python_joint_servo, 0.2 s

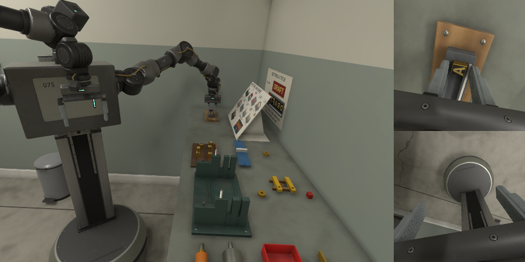R joints 131 -2 -87 117 -69 36 -142, 315 31 253, 0 0 -100, 0 -100 0, 110. L joints 42 122 -105 72 -39 38 22, -43 831 55, 0 0 -100, -55 -84 0, 33. Torso joints 688. Base. Camera 1066 -3 517, -77 50 -41, 53 85 4
right.servo_j([2.291, -0.040, -1.520, 2.047, -1.200, 0.633, -2.483])
right.gripper.move(0.110)
left.servo_j([0.739, 2.132, -1.830, 1.253, -0.674, 0.663, 0.377])
left.gripper.move(0.033)
torso.move(0.688)
base.move(0.000, 0.000, 0.000)

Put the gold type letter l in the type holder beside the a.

right.servo_j([2.291, -0.037, -1.520, 2.050, -1.200, 0.632, -2.482])
left.servo_j([0.690, 2.168, -1.772, 1.277, -0.697, 0.683, 0.375])
